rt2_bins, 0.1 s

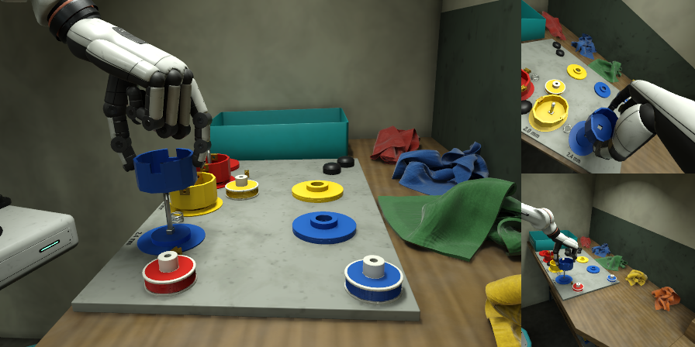R 537 62 948, 1 1 -100, 94 33 1, 52, tips 21 17 177, 22 116 178, 9 64 89, -14 61 79, -31 59 72. Base. Camera 898 -397 1095, -40 87 -30, 92 40 -5

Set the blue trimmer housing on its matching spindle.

0 127 128 126 128 129 126 185 128 128 128 128 128 128 128 128 128 128 128 128 128 128 128 128 128 128
